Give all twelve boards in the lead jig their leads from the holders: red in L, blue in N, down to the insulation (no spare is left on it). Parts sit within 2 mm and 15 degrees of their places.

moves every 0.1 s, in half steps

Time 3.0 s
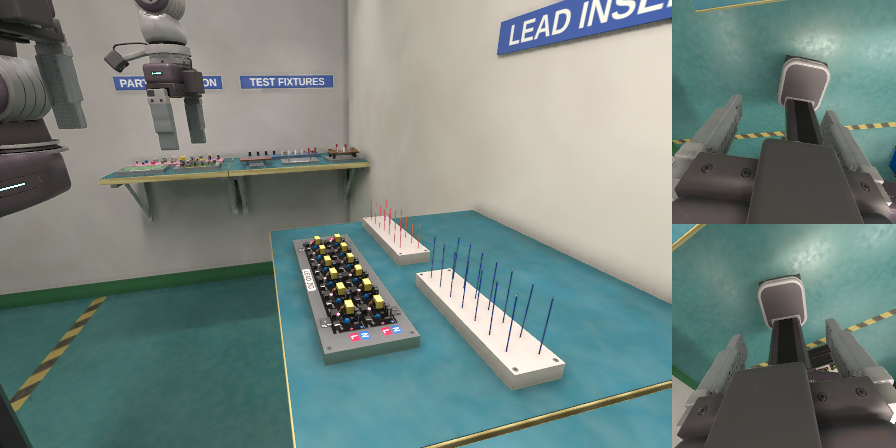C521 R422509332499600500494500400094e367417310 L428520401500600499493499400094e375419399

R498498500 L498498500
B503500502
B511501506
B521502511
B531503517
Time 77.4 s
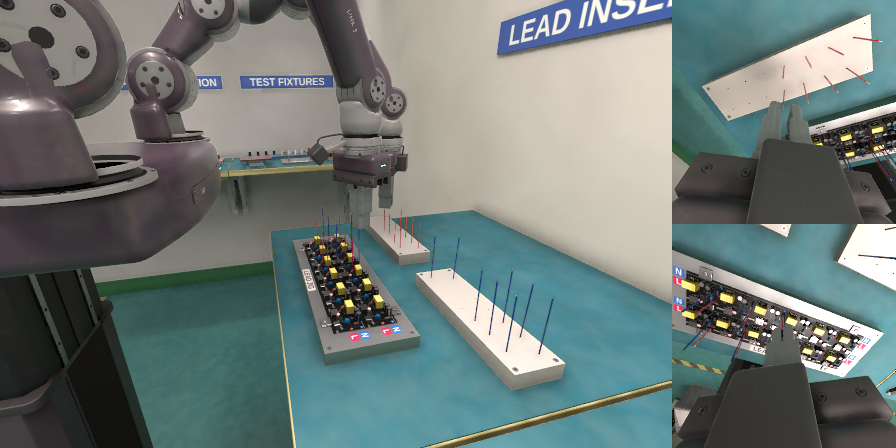C521 R508558390500600500572500430000e480444361 L527562436500600500467500405012e482453426

hold
hold
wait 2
R497498496 L498498495
hold
hold
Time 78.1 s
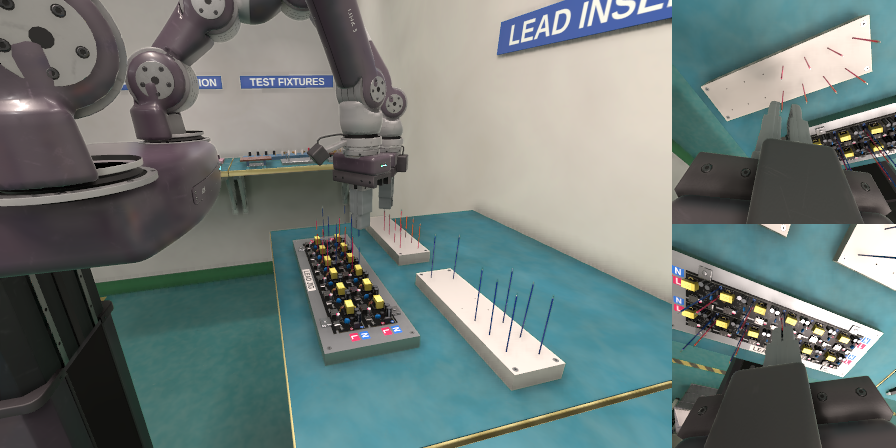C521 R508558389500600500572500430000e480444361 L527562435500600500467500406012e482453426

R499500497
hold
L498500499
R500502500 L497510501
R502506501 L497522501
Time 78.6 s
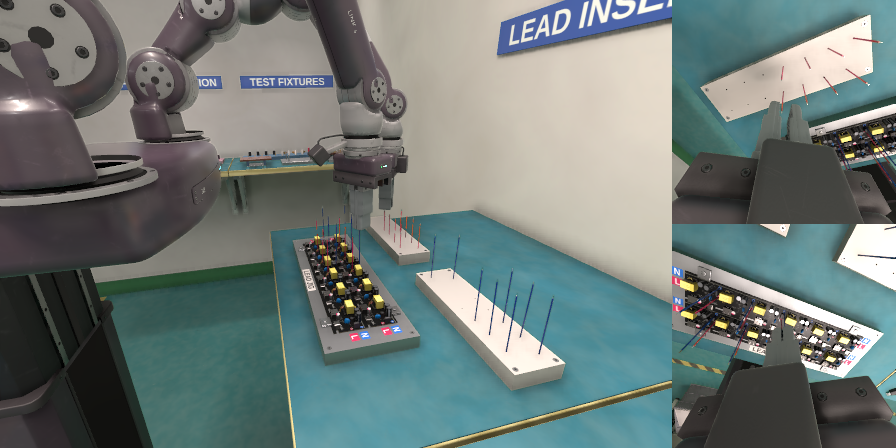C521 R508559389500600500572500430000e480444361 L527563435500600500467500406012e482454426

R501506498 L497526501
R497504496 L498524499500500500500
L496514498
hold
hold
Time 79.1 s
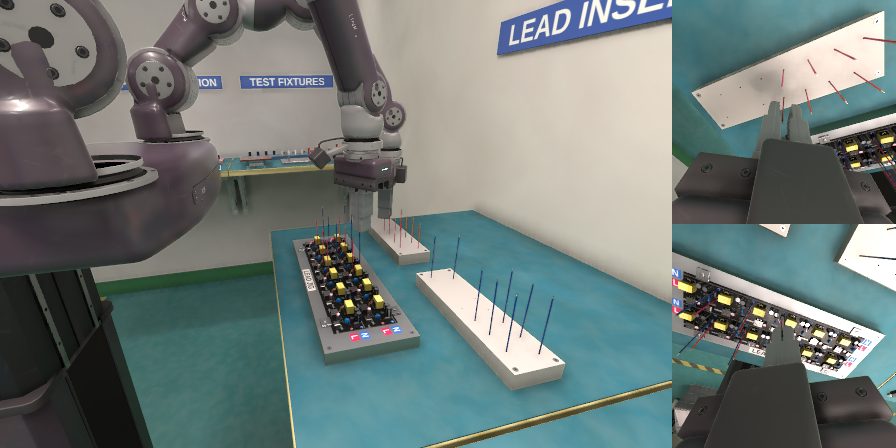C521 R508560389500600500572500430000e480445361 L527569436500600500467500405012e484457427

hold
R498500499500500500512 L499498497500500500488
hold
hold
R497500496 L499498497
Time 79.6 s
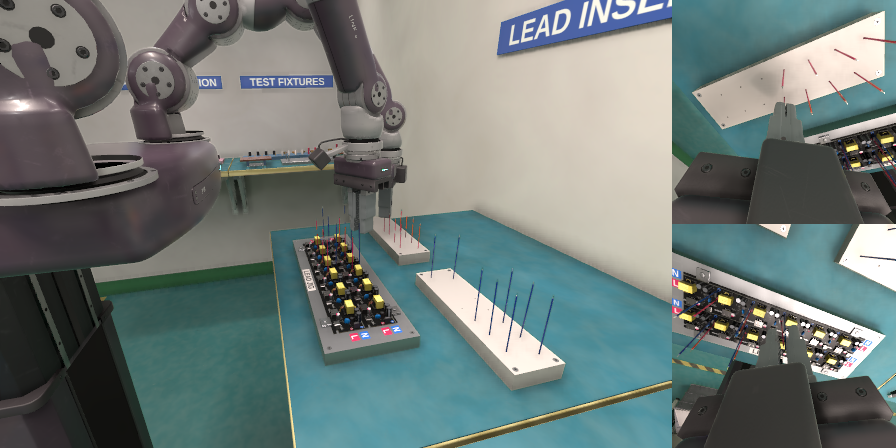C521 R508560390500600500572500430012e480445361 L527569436500600500467500405000e484457426

R497488496 L499488497
R497466496 L499468497
R501442494 L496442491
R506420488 L489420481
R521430472 L482416461
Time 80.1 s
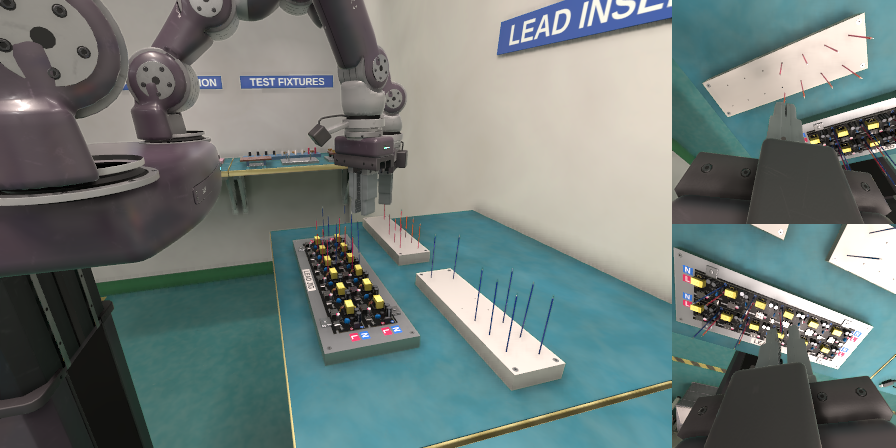C521 R509549388500600500572500430012e477438356 L526557434500600500467500406000e480449425

R541464456 L473426439
R559494438 L464442421
R570514428 L460458412
R574522426 L457466408
R576526422 L454470407
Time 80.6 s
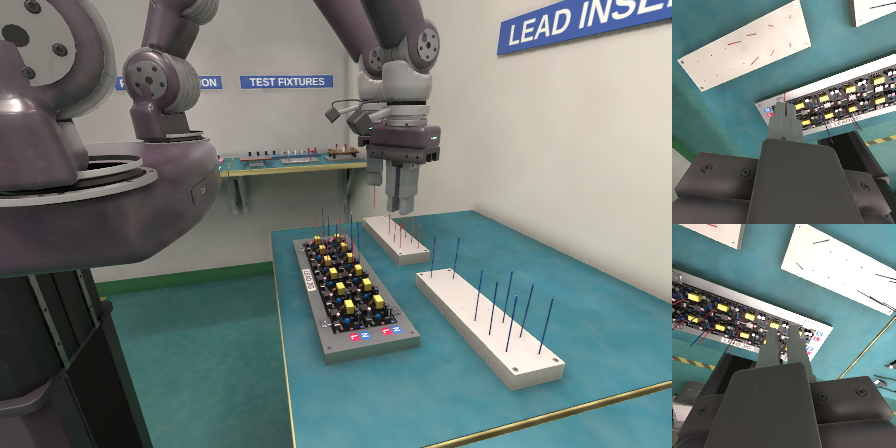C521 R525547373499600500572501430012e485438348 L517543414500600501467501406000e469436413

R574524421 L452470406
R573524423 L453470404
R568524429 L453470404
R559524438 L452472406
R544522453 L454482406
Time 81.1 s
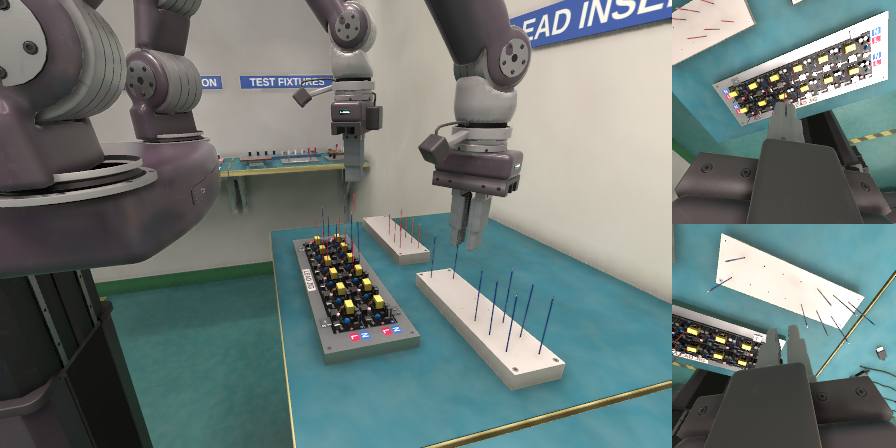C521 R544554354499600501572501430012e498447338 L504535388500600501467501406000e458428401

R525522473 L454498409
R511516488 L461526426
R502506496 L472562450
L483588471
R499500502 L494596490
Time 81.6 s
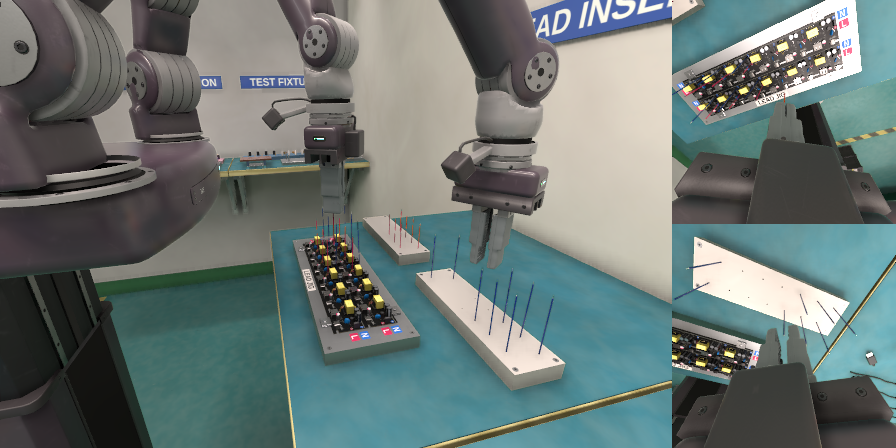C521 R548557350499600500572501430012e501450337 L496546371499600501467501406000e460434390

L496586500
L497566501
L496544500
L496530500
L497516501
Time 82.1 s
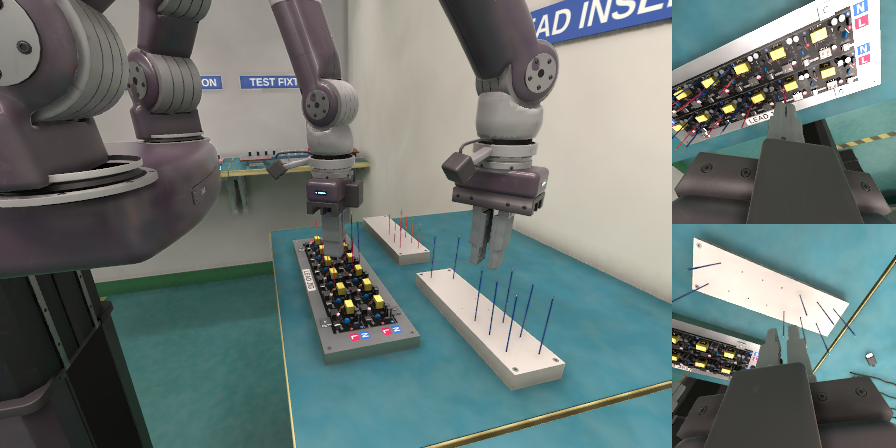C521 R548557350500600500572500430012e501450337 L496563371499600501467500405000e468444386

hold
hold
R497498501
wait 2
L496500503
R496498503
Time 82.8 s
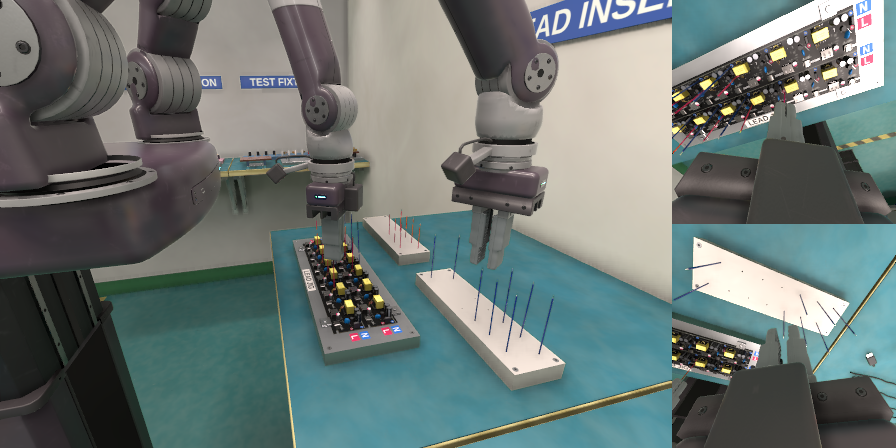C521 R548557350500600500572500430012e501450337 L496564371500600501467500405000e468445386

L496498503
L496498503
hold
hold
L499498502
hold
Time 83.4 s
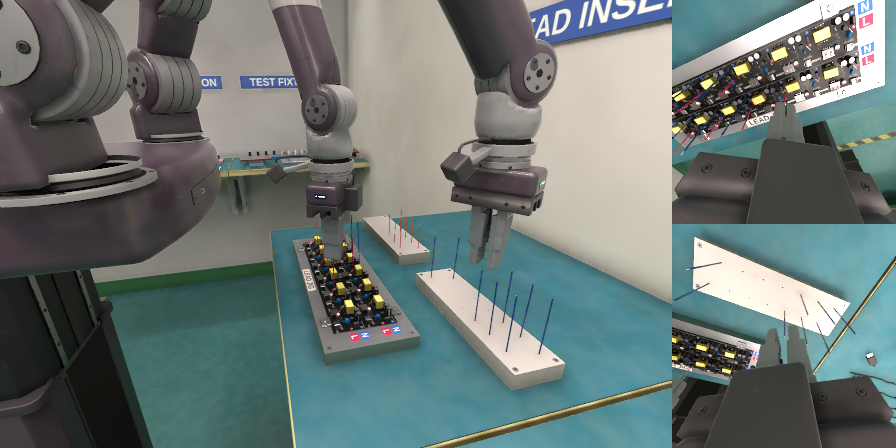C521 R548557350499600500572500430012e501450337 L496564372499600501467500405000e468445386

hold
hold
R496510503 L500504500
R496524503 L502508501
R497528501 L499506502
R499524502 L497504501
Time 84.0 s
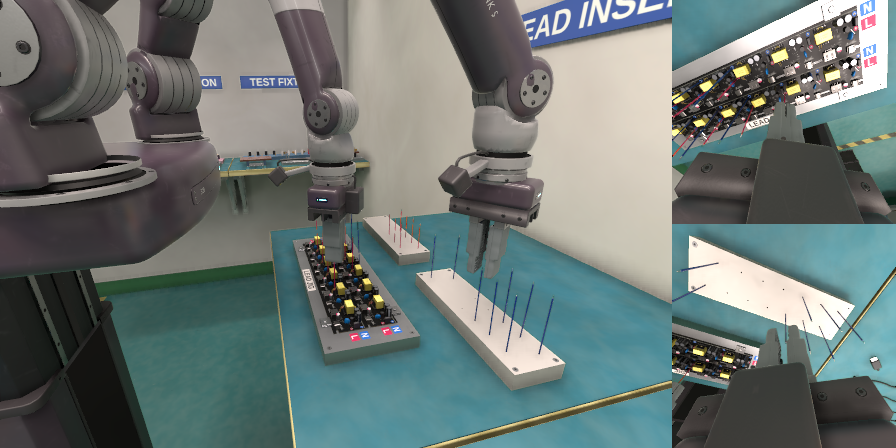C521 R547562350499600500572501430012e502453337 L496565372499600501467500405000e469446386

R499512502
hold
hold
hold
R497498501500500500488 L497502501498500499512
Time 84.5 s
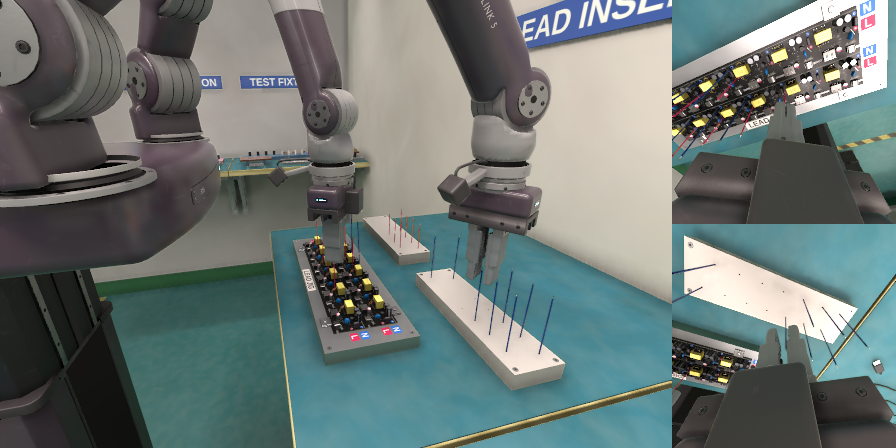C521 R548563350500600500572500430012e503454337 L496565372500600501467500405000e469446386

hold
L497502501500500500500
hold
L497494501
R497498501500500500500 L496478503
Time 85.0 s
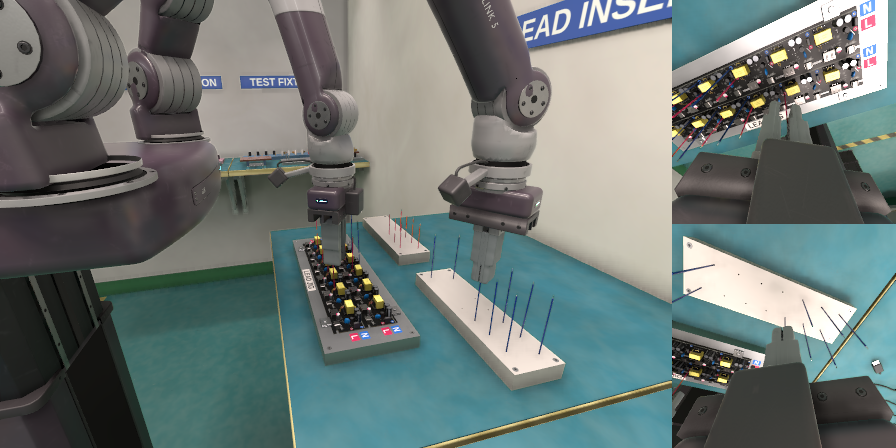C521 R548563350500600500572500430000e503454337 L496565372500600500467500405012e469446386

R497496501 L498458504
R496478503 L500434504
R495454502 L505418512
R486430506 L518428534
R473420513 L532450557
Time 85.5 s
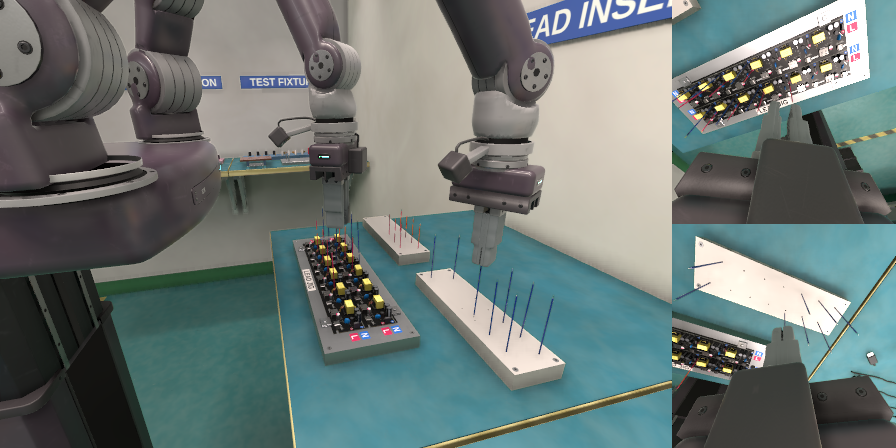C521 R547555351500600500572500430000e499448337 L498549375500600500467500406012e462435392

R448438527 L545480575
R424464539 L551506585
R411482546 L555522586
R403488549 L555526586
R398488549 L552528587
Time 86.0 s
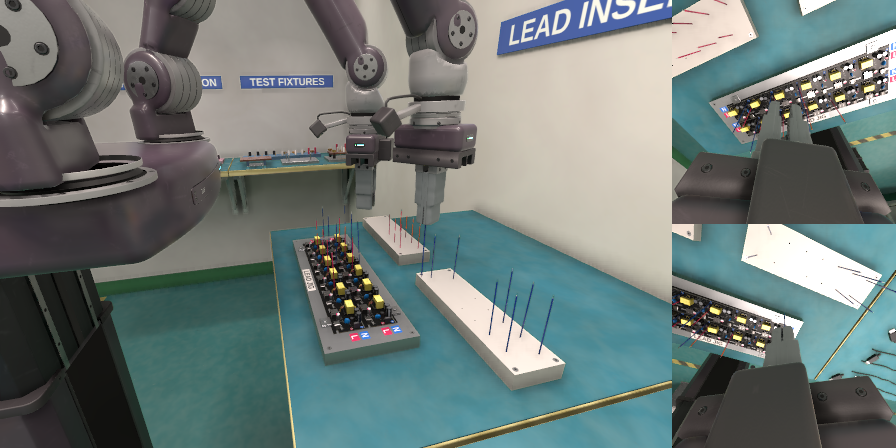C521 R530545359500600500572499430000e484435341 L511549394499600499467499406012e470439404

R398488549 L549528584
R401492548 L551528585
R407500545 L553526586
R428526535 L553528586
R450552524 L552528583
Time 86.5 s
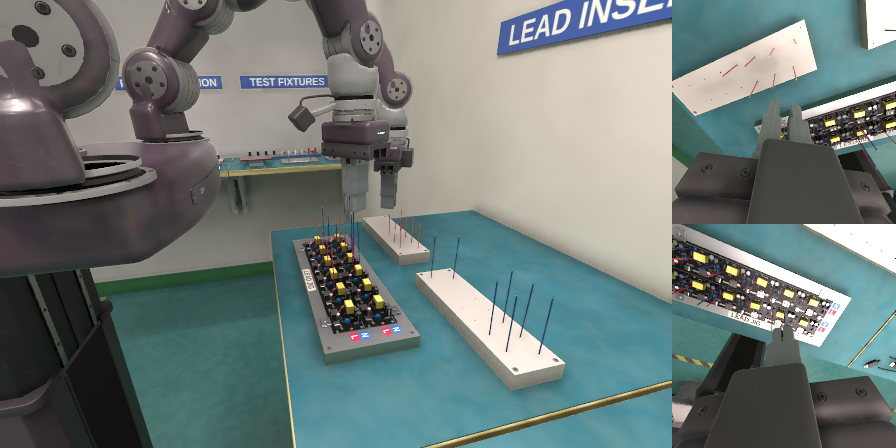C521 R503546372501600499572499430000e472431347 L527557419499600499467499406012e481449417

R474560511 L546524573
R491552504 L537518559
R496536500 L526514542
R495522497 L515508528
L505502512503500499500
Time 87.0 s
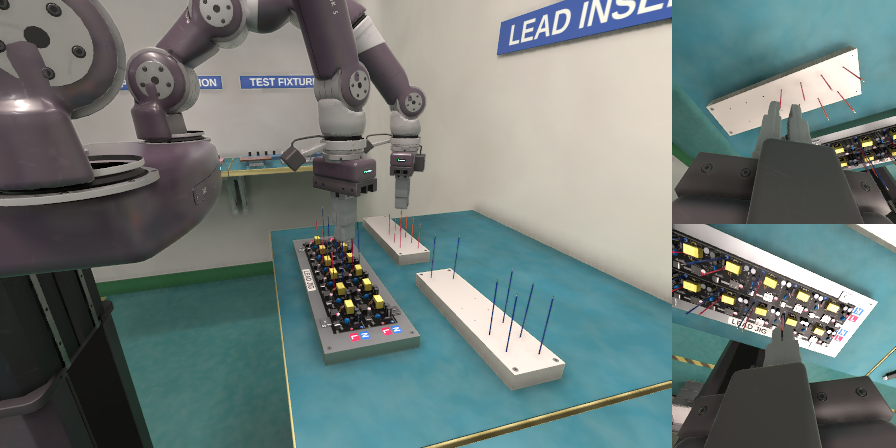C521 R500558374500600499572500430000e476438353 L536562434499600499467499406012e486458425

R496502498
hold
L498500499
hold
hold
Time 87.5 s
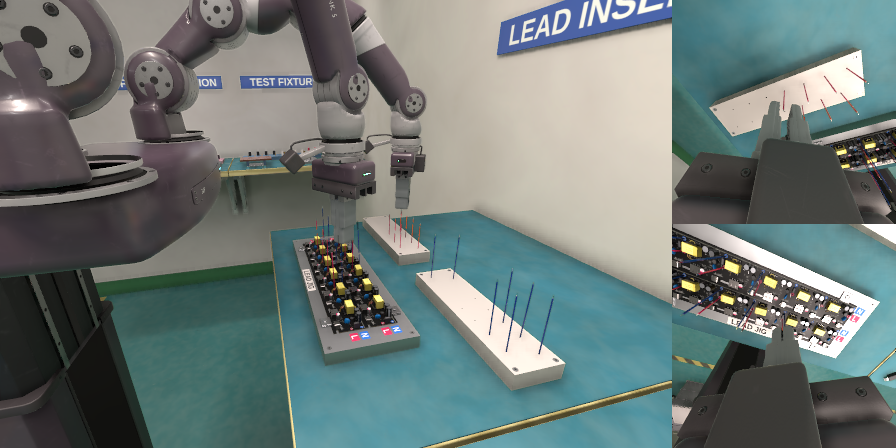C521 R499558374500600500572500430000e476438353 L537562434500600500467500406012e486459425

R499498497
L499498497
R499500497
hold
hold
hold
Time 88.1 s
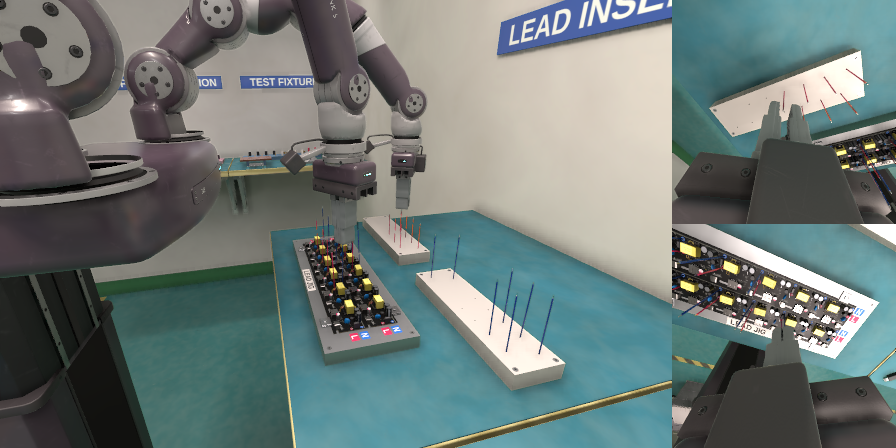C521 R500558374500600500572500430000e477439353 L537562434500600500467500406012e486459425

R500504500e499510497 L496512498
R502508501 L496524498
R500506500 L496528498
R498502499 L498522499
L498514499
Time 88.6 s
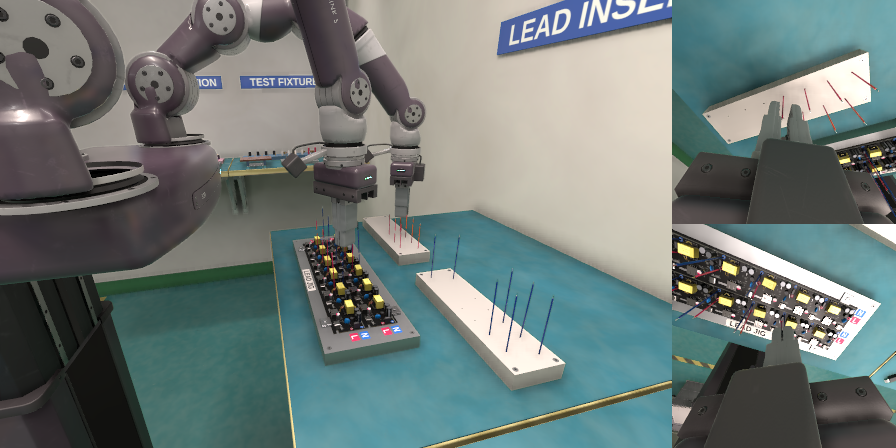C521 R500560374499600499572500430000e477440353 L537567434499600500467500406012e487463425

hold
hold
hold
R499502497501500498512 L498498499500500500488
hold
hold
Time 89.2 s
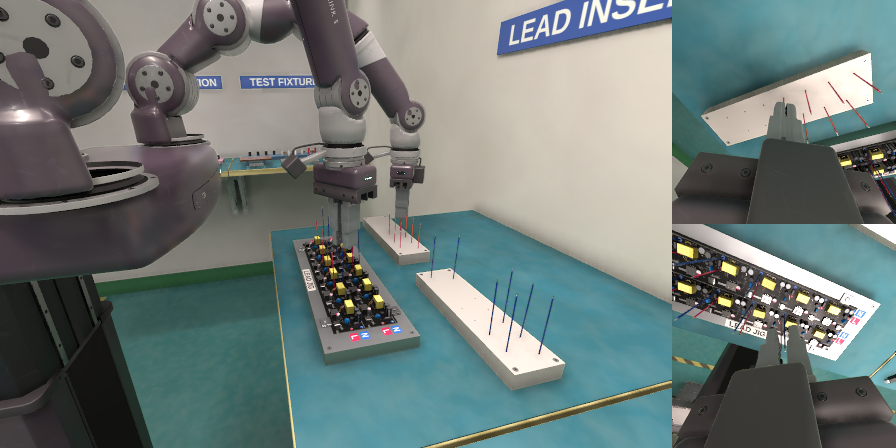C521 R500560374500600500572500430012e477440353 L537569434499600500467500406000e488464425

R496498498
R496488498 L498488499
R498468499 L498468499
R501446498 L499442497
R505426494 L496418494
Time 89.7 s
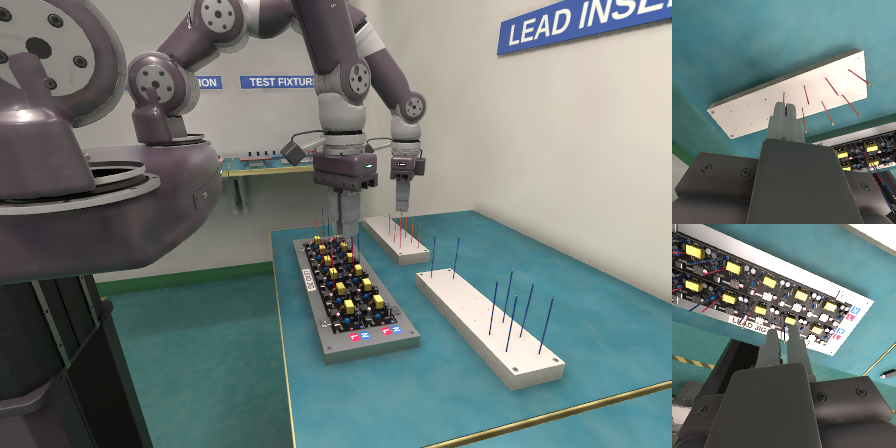C521 R500554374500600500572500430012e474436350 L537562434499600500467500406000e486459425

R521430486 L489416478
R543458477 L479430458
R565488470 L470454435
R582510463 L463478418
R591522459 L456492406
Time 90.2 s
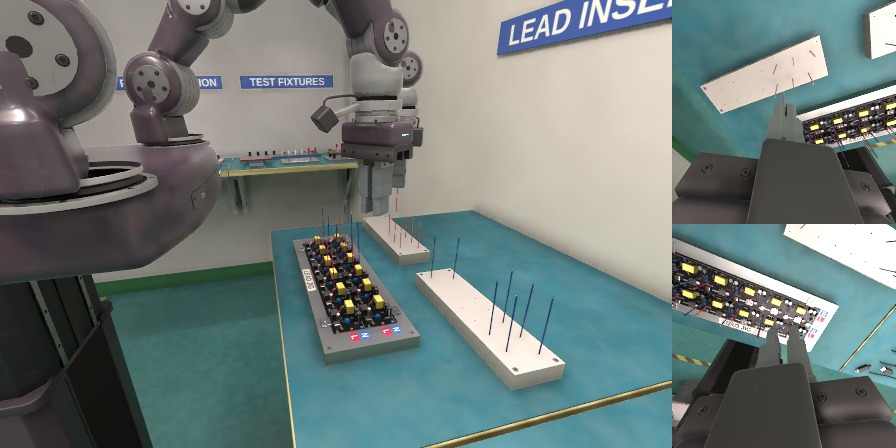C521 R514545368499600500572500430012e477434344 L530547421500600500467500406000e477446417

R591524459 L453496404
R590524456 L451494403
R587524457 L451494403
R588524460 L451496403
R588526460 L453498404
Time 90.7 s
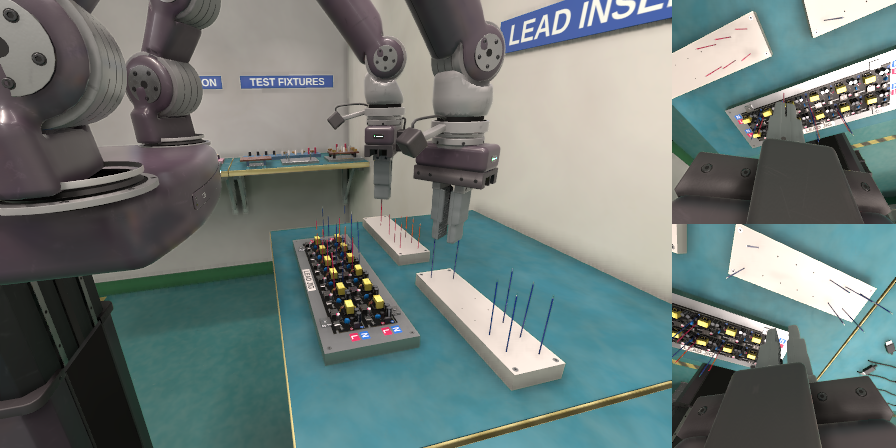C521 R539552357499600500572501430012e494445340 L518546395500600501467501406000e470439403

R583524461 L455500407
R570518469 L458508415
R552514477 L464530430
R535510484 L474560455
R520506492 L485570477
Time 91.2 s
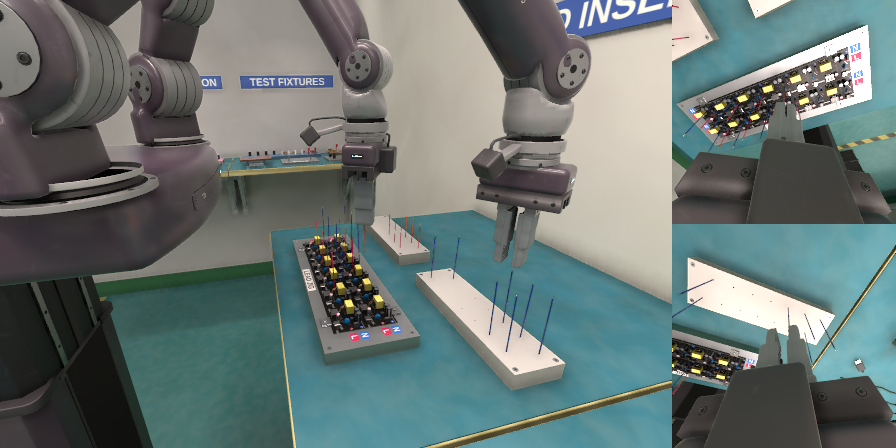C521 R556557349499600500572501430012e504455336 L508553375499600501467501406000e468442392

L493562492
R499500502 L496542498
L495528502
L495516502
L499504502499500497500
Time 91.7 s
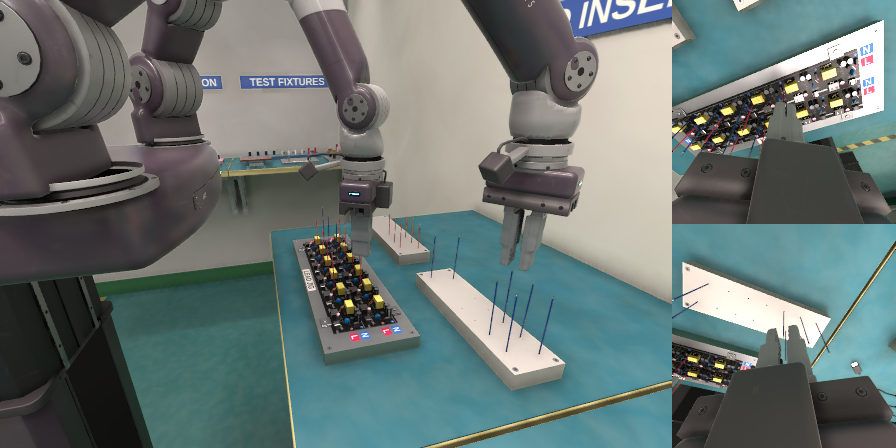C521 R558557349500600500572500430012e505456336 L508564374499600501467500405000e473449389

hold
R497498501
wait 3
R496498503
L496498503
hold
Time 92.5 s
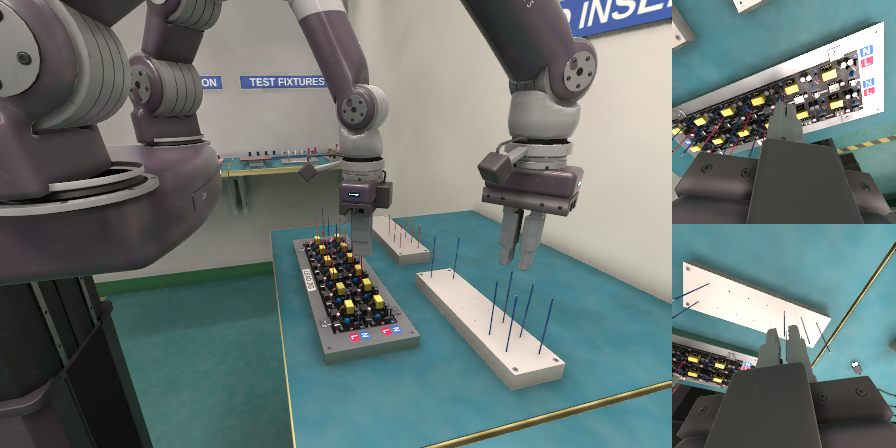C521 R558557349500600500572500430012e505456336 L508564374500600500467500405000e473449389

hold
hold
R496510503 L496502498
R496524503 L495506497
R498528504 L496508498
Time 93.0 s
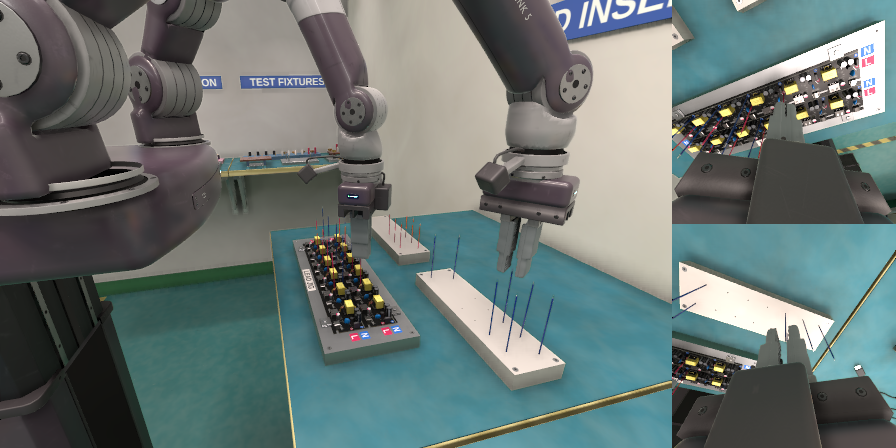C521 R557561349500600500572500430012e506458336 L508565374500600501467501405000e473449389

R499522502 L499506502
R497512501
hold
hold
R497498501500500500488 L497502501500500500512
hold
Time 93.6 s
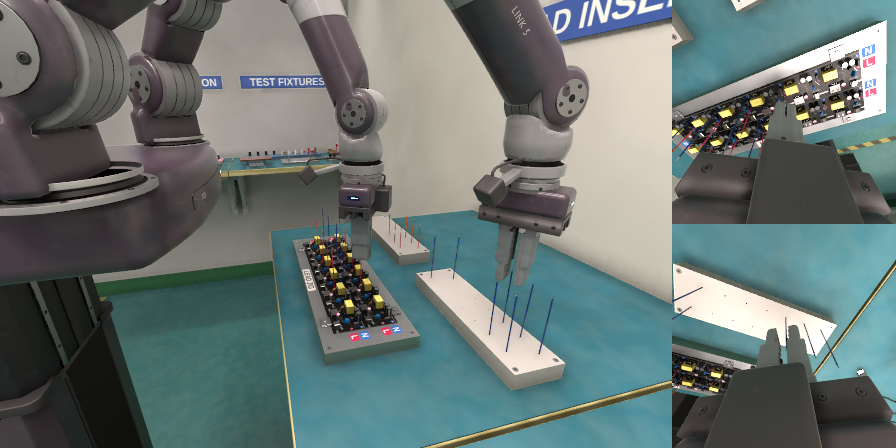C521 R557564349500600500572500430010e507460336 L508565374500600501467500405011e473450389

hold
hold
R496494503 L496494503
R496476503 L496474503
R495452504 L498452504
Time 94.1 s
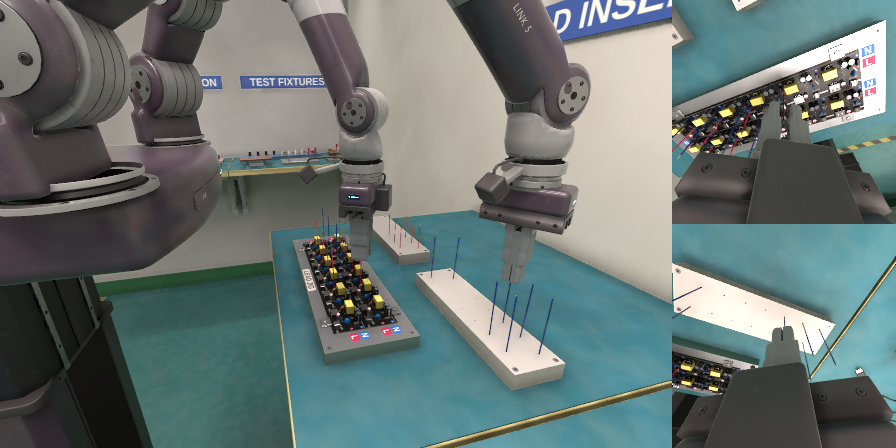C521 R558562349500600500572500430000e506459336 L508564374500600501467500405012e472449389

R486430509 L500428509
R471420517 L503414520
R448440532 L515434546
R425466545 L526464572
R414482555 L534498592
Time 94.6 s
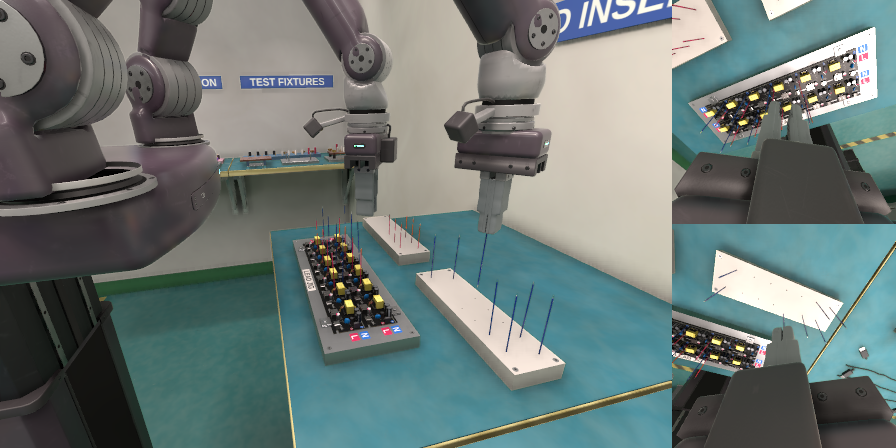C521 R547546355501600500572500430000e496445338 L511547383500600500467500406012e467439397

R407488558 L538522601
R405488559 L537534600
R404488556 L536536597
R405492554 L535536599
R408498552 L534534596
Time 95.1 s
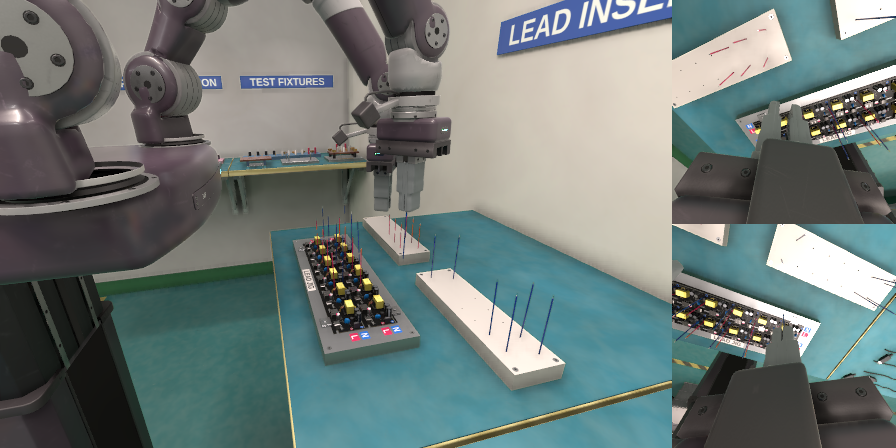C521 R522543370501600500572499430000e481436345 L522555410499600500467499406012e477446411

R430526540 L530532585
R454552528 L528528573
R475562514 L522520554
R491552504 L512512533
R495536497 L503504515
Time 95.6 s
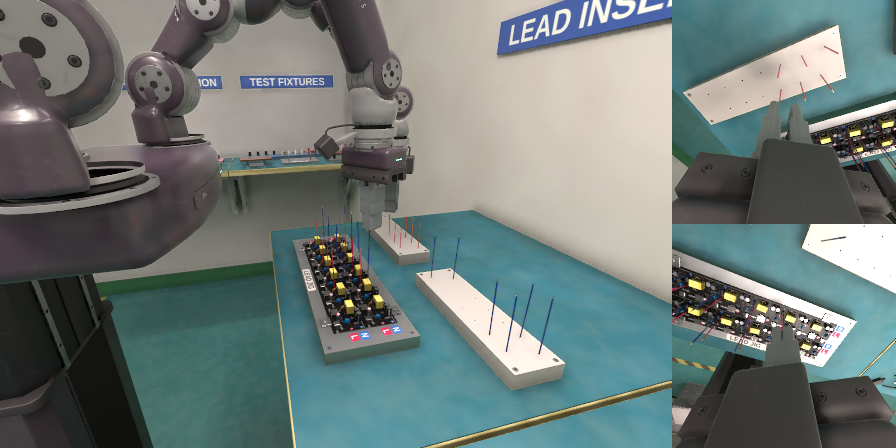C521 R512555377500600499572500430000e480441352 L529562427499600500467499406012e482454421

R496522495 L498500504
hold
hold
R498500499
hold
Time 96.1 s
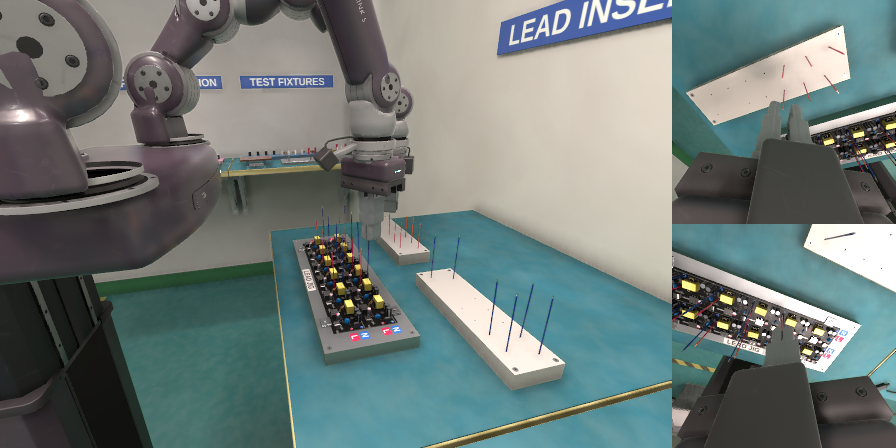C521 R511558377500600500572500430000e481442353 L529562428500600500467500406012e482454421

hold
hold
L497498496
R499498497
R499498497 L499498497
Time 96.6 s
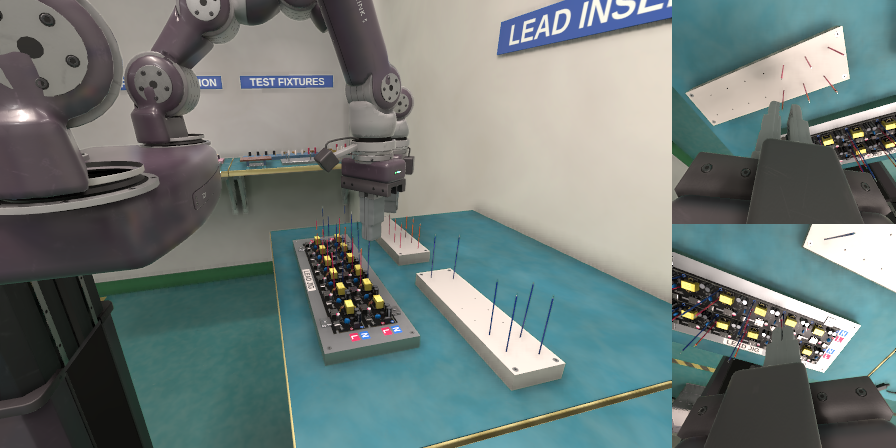C521 R511558377500600500572500430000e481443353 L529562427500600500467500406012e482454421

hold
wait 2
R499498497
R502498496
hold
hold
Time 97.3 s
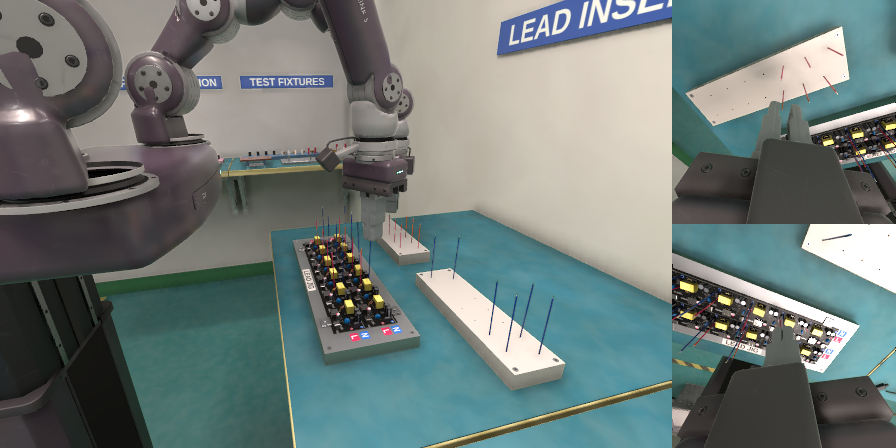C521 R512558376500600500572500430000e482443353 L529562427500600500467500406012e482454421

hold
R498504499 L497512501
R498510499 L497524501
R498508499 L497528501
L498524499
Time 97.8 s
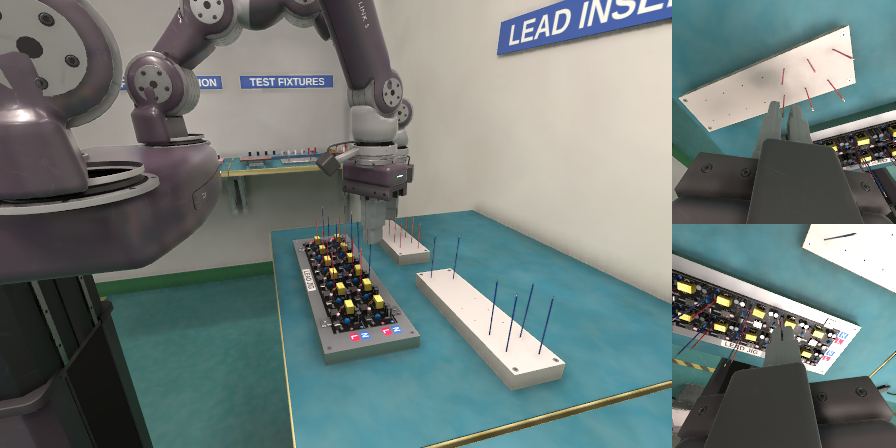C521 R512560376500600500572500430000e482444353 L529567428500600500467500405012e484457422

L496512498
L496504498
hold
hold
R499500497500500500512 L499498497500500500488
hold
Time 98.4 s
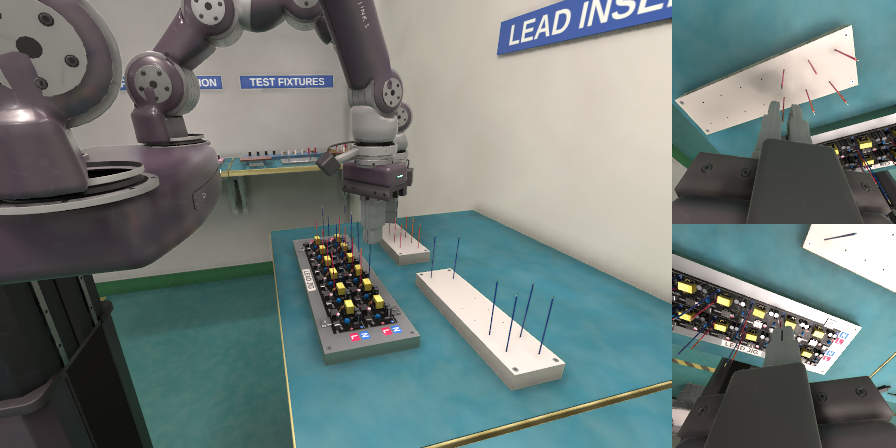C521 R512560376499600500572501430005e483444353 L529569428500600500467500406010e484459422

hold
hold
R498494499 L498494499
R498478499 L498476499
R498460499 L496452498
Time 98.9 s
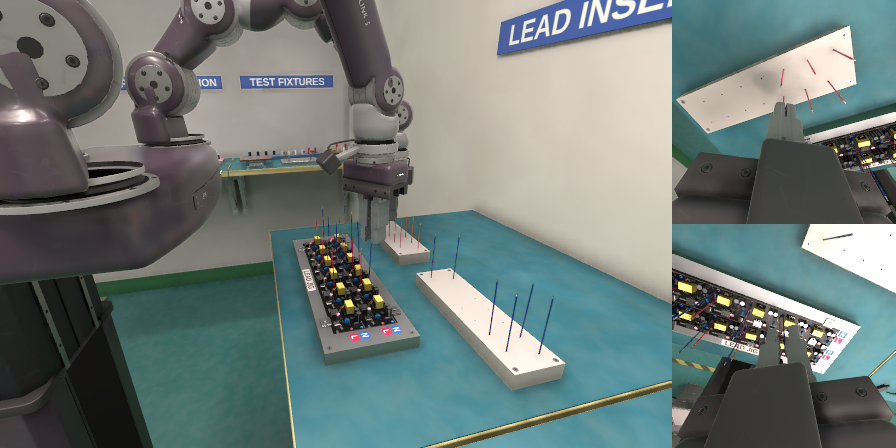C521 R512558376500600500572500430012e482442352 L529567428500600500467500406000e484457421

R501440494 L494426490
R510426485 L489412474
R530440468 L477420448
R550468451 L468438423
R564498441 L462462407
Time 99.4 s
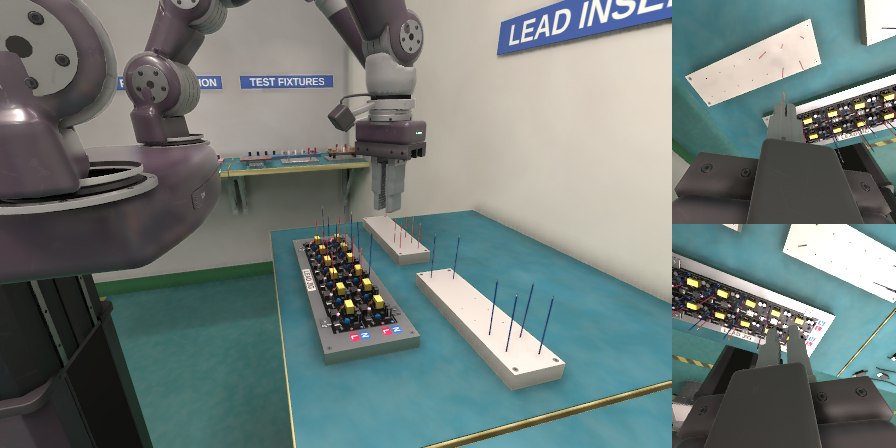C521 R518544370500600500572501430012e479435345 L524547417501600500467501406000e474442415

R570520435498500499500 L459480400
R570528435 L458486398
R567532435 L454488398
R566532437 L452488397
R563532438 L454488398
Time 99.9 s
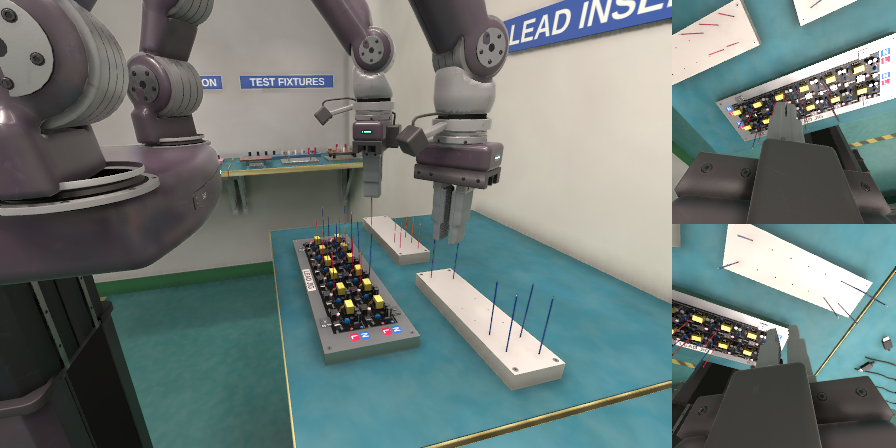C521 R538551353499600500572501430012e493443338 L513543390500600501467501406000e466436401

R555528445 L455490396
R547522457 L455494398
R533516470 L455508400
R519510481 L458528411
R507504490 L468558436
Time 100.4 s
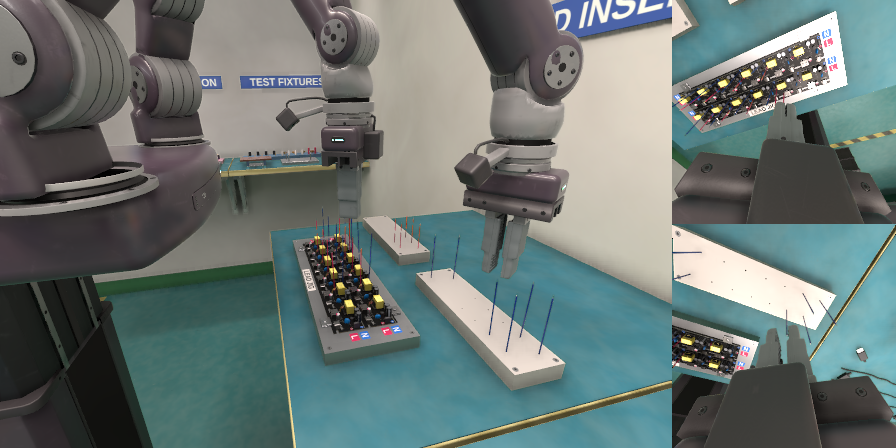C521 R549557342499600500572501430012e501451332 L501545363500600501467501406000e461437387

L480580460
L489578483
R498500504 L495558497
L496540503
L497524501
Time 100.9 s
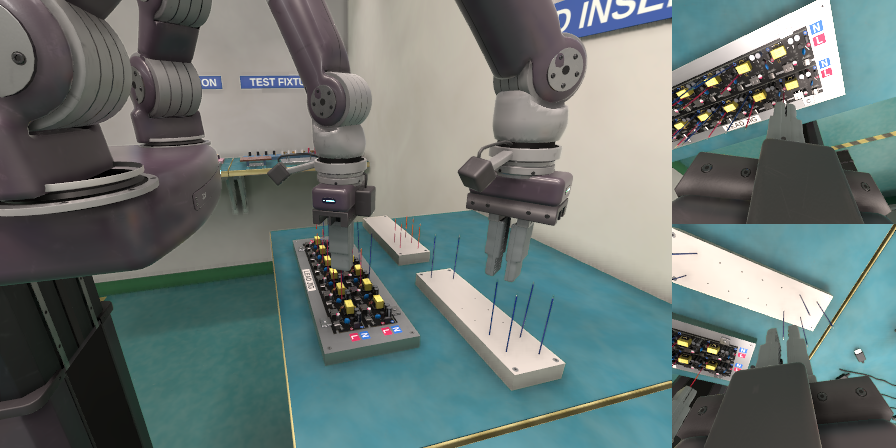C521 R550557342500600500572500430012e501451332 L499562358499600501467501405000e467448380

L496510500
L496502500498500499500
hold
hold
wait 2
R498498504 L498498504
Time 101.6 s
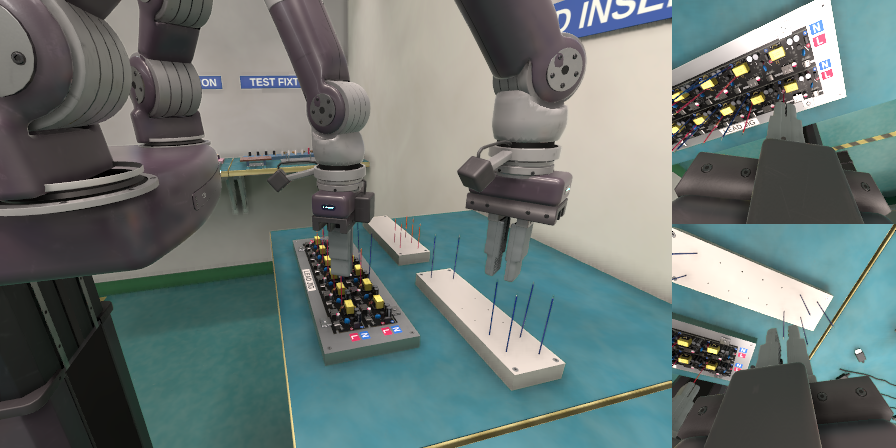C521 R550557342500600500572500430012e501451332 L499564358500600500467500405000e467449379

hold
R498496504
hold
hold
hold
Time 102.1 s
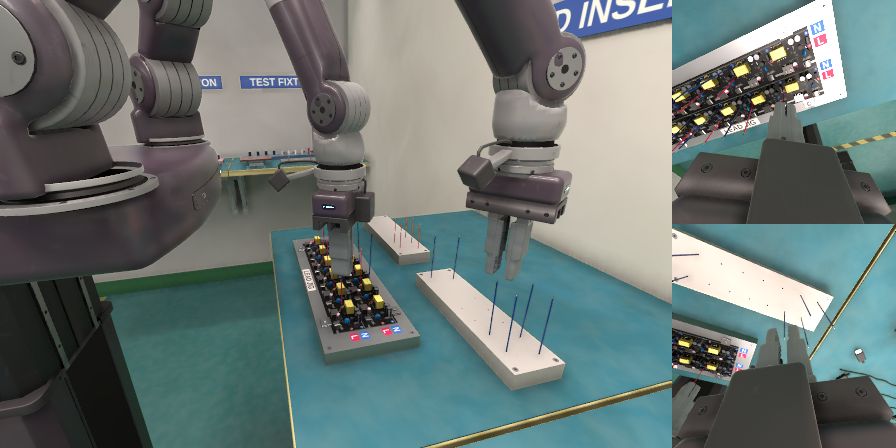C521 R550557343500600500572500430012e501451332 L499564358500600500467500405000e467449380

R495512502 L500506500
R495526502 L500510500
R496528503 L499508502
R497524501 L497502501
R496514500
